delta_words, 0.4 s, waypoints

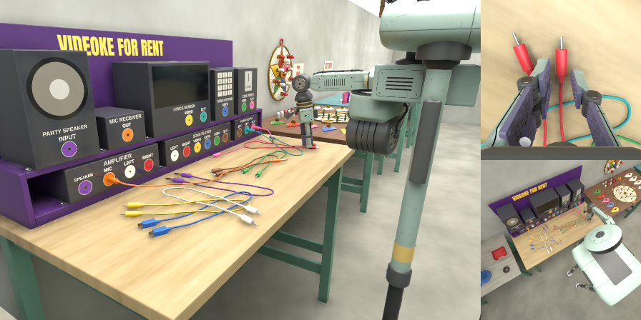R 283 341 1305, 16 99 -1, -5 0 -100, 24. Base. Camera 369, 0 31 95, 100 -1 0

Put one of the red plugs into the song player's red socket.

R down 8 tipaway 0 B500500500
